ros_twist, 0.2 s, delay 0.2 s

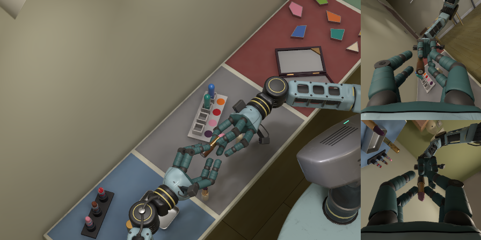R 398 -56 982, 0 100 0, -71 0 71, 20, tips 19 -18 131, 19 18 131, -19 13 130, -19 -13 130. L 396 0 1010, 0 -100 0, -71 0 -71, 32, tips 19 24 131, 19 -24 131, -19 -24 131, -19 24 131. Base. Camera -62 527 2288, 38 -37 -85, -74 -67 -4

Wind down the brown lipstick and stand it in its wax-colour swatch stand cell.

right_twist: {linear: {x: 0.000, y: 0.000, z: 0.000}, angular: {x: 0.00, y: 0.00, z: 0.00}}
right_gripper: {position: 0.020}
right_thumb: {thumb_x: 0.000, thumb_y: 0.000, thumb_z: 0.000}
right_index: {index_x: 0.000, index_y: 0.000, index_z: 0.000}
right_middle: {middle_x: 0.000, middle_y: 0.000, middle_z: 0.000}
right_ring: {ring_x: 0.000, ring_y: 0.000, ring_z: 0.000}
left_twist: {linear: {x: -0.002, y: 0.001, z: -0.001}, angular: {x: 0.00, y: 0.00, z: 0.00}}
left_gripper: {position: 0.032}
left_thumb: {thumb_x: 0.000, thumb_y: 0.000, thumb_z: 0.000}
left_index: {index_x: 0.000, index_y: 0.000, index_z: 0.000}
left_middle: {middle_x: 0.000, middle_y: 0.000, middle_z: 0.000}
left_ring: {ring_x: 0.000, ring_y: 0.000, ring_z: 0.000}
cmd_vel: {linear: {x: 0.000, y: 0.000}, angular: {z: 0.00}}
